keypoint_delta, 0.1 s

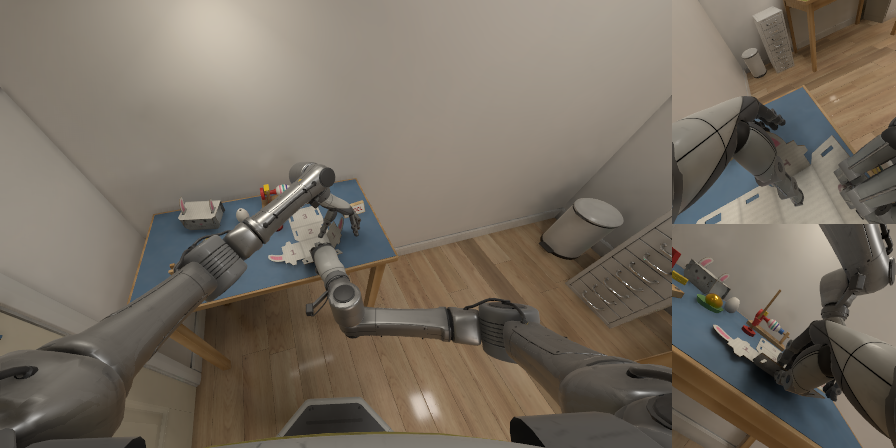R -56 653 430, -16 81 56, -30 -58 76, 0, tips 18 46 133, 25 60 135, 7 60 134, -11 59 132. L 10 638 521, -6 96 -28, -95 -13 -27, 104, tips 9 10 133, 25 -111 135, 7 -112 136, -12 -112 132. Base. Head -2 48. Camera 694, 0 75 66, 100 0 0

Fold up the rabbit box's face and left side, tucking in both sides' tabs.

R500500500500500500500500500t500516493i497486494m500498500r500498499 L500500500t500500500i500498499m500499500r500499500 B500500500
